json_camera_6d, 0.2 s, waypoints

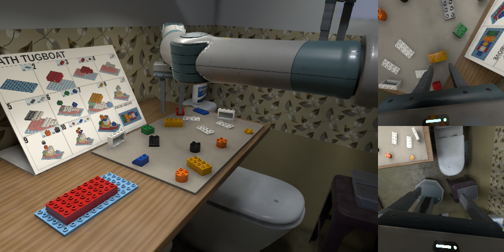R 467 -280 918, -5 93 38, 73 -22 65, 128. L -61 -59 1010, -4 93 37, -100 -3 -3, 49. Camera 385, 5 -93 -38
{"right": {"position": [0.467, -0.280, 0.918], "rotation": [-0.683, -0.305, 0.663, 0.729, -0.225, 0.647], "gripper": 0.128}, "left": {"position": [-0.061, -0.059, 1.010], "rotation": [0.018, 0.372, -0.928, -0.999, -0.030, -0.032], "gripper": 0.049}}

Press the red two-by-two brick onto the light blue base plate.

{"right": {"position": [0.468, -0.280, 0.919], "rotation": [-0.683, -0.306, 0.663, 0.729, -0.224, 0.648], "gripper": 0.128}, "left": {"position": [-0.044, -0.080, 1.064], "rotation": [0.096, 0.376, -0.922, -0.994, -0.007, -0.107], "gripper": 0.047}}
